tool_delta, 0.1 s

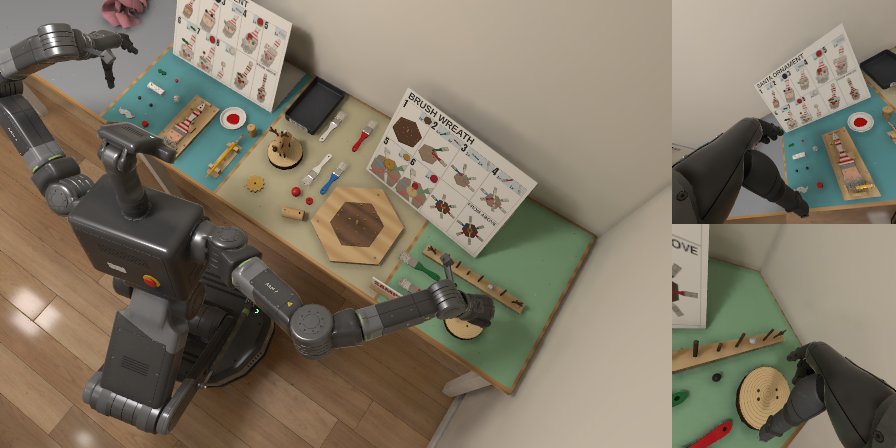R 345 1338 297, 0 100 0, 100 0 2, 72, tips 15 -12 123, 15 106 124, 6 44 77, -10 40 71, -22 39 62. L -562 1098 887, 0 100 0, -34 0 -94, 96, tips 15 12 123, 21 -106 124, 4 -106 125, -13 -107 122, -28 -104 102. Base. Camera 1419, 0 93 38, 100 0 0

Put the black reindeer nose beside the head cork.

R500500500500500500499t500500500i500500500m500499498r500500496l500500497 L500500500 B500500500
